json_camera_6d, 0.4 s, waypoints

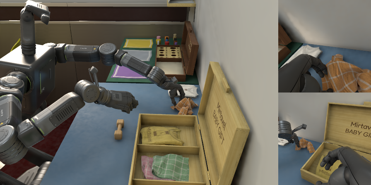R -57 56 1124, 12 46 88, 99 -15 -6, 34, tips 15 22 124, 24 71 126, 6 71 126, -10 40 66, -21 39 59. L 211 52 1457, 23 91 34, -71 40 -59, 34, tips 15 -22 124, 24 -71 125, 6 -71 125, -10 -40 66, -21 -39 59. Base. Camera 1561, -1 -88 -47
{"right": {"position": [-0.057, 0.056, 1.124], "rotation": [-0.099, -0.878, 0.468, 0.987, -0.145, -0.065], "gripper": 0.034, "thumb": [0.015, 0.022, 0.124], "index": [0.024, 0.071, 0.126], "middle": [0.006, 0.071, 0.126], "ring": [-0.010, 0.040, 0.066], "little": [-0.021, 0.039, 0.059]}, "left": {"position": [0.211, 0.052, 1.457], "rotation": [0.670, 0.107, -0.735, -0.706, 0.398, -0.586], "gripper": 0.034, "thumb": [0.015, -0.022, 0.124], "index": [0.024, -0.071, 0.125], "middle": [0.006, -0.071, 0.125], "ring": [-0.010, -0.040, 0.066], "little": [-0.021, -0.039, 0.059]}, "base": [0.000, 0.000, 0.000]}

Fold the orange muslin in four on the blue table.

{"right": {"position": [-0.057, 0.056, 1.124], "rotation": [-0.099, -0.878, 0.468, 0.987, -0.145, -0.065], "gripper": 0.034, "thumb": [0.015, 0.023, 0.124], "index": [0.024, 0.071, 0.125], "middle": [0.006, 0.071, 0.126], "ring": [-0.010, 0.040, 0.066], "little": [-0.021, 0.040, 0.059]}, "left": {"position": [0.214, 0.067, 1.462], "rotation": [0.670, 0.106, -0.734, -0.706, 0.398, -0.586], "gripper": 0.034, "thumb": [0.015, -0.023, 0.124], "index": [0.023, -0.072, 0.125], "middle": [0.006, -0.072, 0.126], "ring": [-0.010, -0.040, 0.066], "little": [-0.021, -0.039, 0.059]}, "base": [0.000, 0.000, 0.000]}
